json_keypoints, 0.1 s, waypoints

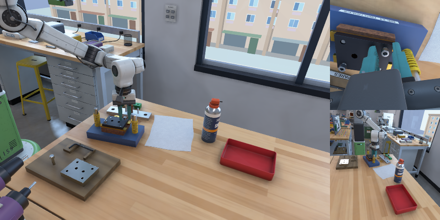R 795 74 92, 0 -1 -100, 85 52 0, 26. Base. Camera 1285 -685 667, -31 80 -51, 92 39 4
{"arm": {"points": [795.2, 74.9, 212.0, 775.8, 62.0, 92.0, 815.0, 86.1, 91.9]}, "base": [0.0, 0.0, 0.000]}

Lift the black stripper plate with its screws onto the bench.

{"arm": {"points": [794.9, 74.7, 239.0, 772.0, 69.6, 119.0, 817.4, 77.7, 118.9]}, "base": [0.7, 0.2, 0.000]}
